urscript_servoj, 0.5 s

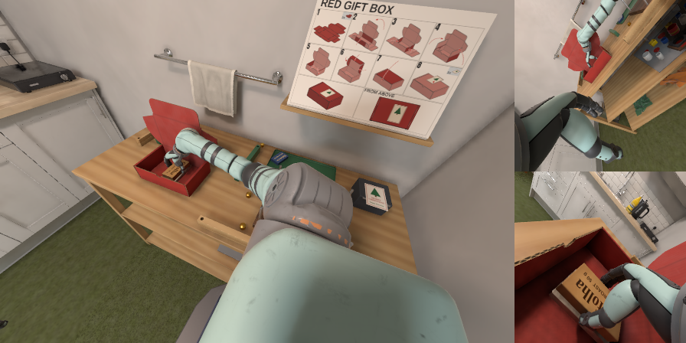R joints 30 41 -1 71 63 -72 13, 575 -436 33, 0 0 -100, 100 5 0, 51, tips 14 7 104, 17 70 105, 3 70 105. L joints 38 46 -30 107 92 -75 -11, 481 132 122, 20 -7 -98, -28 95 -12, 63, tips 12 -2 104, 18 -77 106, 3 -78 105. Torso joints 285. Base. Head -66 44. Camera 69 -75 595, 23 -66 -72, -91 -41 8
servoj([0.5185, 0.7143, -0.0239, 1.2371, 1.1064, -1.2574, 0.2335]) # right
rq_move(94) # right
set_thumb([0.014, 0.007, 0.104]) # right
set_index([0.017, 0.070, 0.105]) # right
set_middle([0.003, 0.070, 0.105]) # right
servoj([0.6545, 0.8003, -0.5212, 1.8698, 1.6131, -1.3049, -0.1894]) # left
rq_move(55) # left
set_thumb([0.012, -0.002, 0.104]) # left
set_index([0.018, -0.077, 0.106]) # left
set_middle([0.003, -0.078, 0.105]) # left
set_torso([0.285])
set_base([0.000, 0.000, 0.0000])
set_head([-1.1520, 0.7695])

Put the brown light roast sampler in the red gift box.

servoj([0.5174, 0.7151, -0.0238, 1.2412, 1.1068, -1.2606, 0.2372]) # right
rq_move(45) # right
set_thumb([0.013, -0.001, 0.104]) # right
set_index([0.017, 0.078, 0.106]) # right
set_middle([0.003, 0.078, 0.105]) # right
rq_move(54) # left
set_thumb([0.013, -0.001, 0.104]) # left
set_index([0.018, -0.078, 0.106]) # left
set_base([0.000, 0.000, 0.0002])
set_head([-1.1499, 0.7695])
